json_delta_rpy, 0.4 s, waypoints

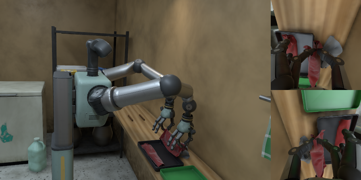R 525 -276 112, -4 0 -100, -100 -1 4, 0, tips 0 -11 145, 23 78 145, 0 7 146, -23 78 145. L 524 -53 112, -4 0 -100, 100 0 -4, 0, tips 0 11 144, 23 -78 145, 0 -6 145, -23 -78 145. Base. Camera -122 -1311 691, 31 92 -23, 95 -30 6

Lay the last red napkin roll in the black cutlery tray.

{"right": {"position": {"x": 3.0, "y": -13.6, "z": 0.3}, "rotation": {"roll": -0.1, "pitch": -0.1, "yaw": 0.0}, "thumb": {"thumb_x": 0.0, "thumb_y": 9.4, "thumb_z": -4.1}, "index": {"index_x": 0.0, "index_y": 0.4, "index_z": 0.0}, "middle": {"middle_x": 0.0, "middle_y": -12.5, "middle_z": -6.0}, "ring": {"ring_x": 0.0, "ring_y": 0.1, "ring_z": -0.4}}, "left": {"position": {"x": 3.1, "y": -14.6, "z": -0.4}, "rotation": {"roll": -0.1, "pitch": -0.1, "yaw": 0.0}, "thumb": {"thumb_x": 0.0, "thumb_y": -7.8, "thumb_z": -3.2}, "index": {"index_x": 0.0, "index_y": -0.4, "index_z": 0.0}, "middle": {"middle_x": 0.0, "middle_y": 10.3, "middle_z": -4.4}, "ring": {"ring_x": 0.0, "ring_y": 0.4, "ring_z": 0.2}}, "base": {"forward": 0.0, "left": -0.7, "turn_left": 0.0}}
